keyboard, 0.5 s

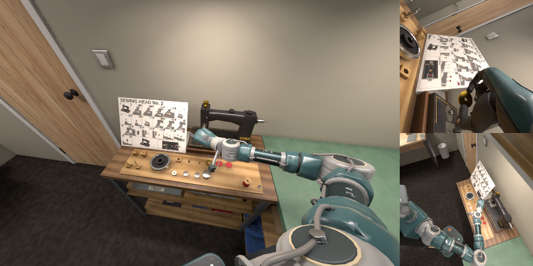R -11 510 481, -19 73 66, -82 -49 29, 16, tips 18 25 107, 17 67 108, 7 44 65, -10 42 58, -21 41 52. Base. Head -21 44. Camera 654, 0 69 72, 100 0 0

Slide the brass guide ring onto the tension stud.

> d12 r17 w4 i20 e5 l4 x7 thumb 0 2 0 index 1 -1 0
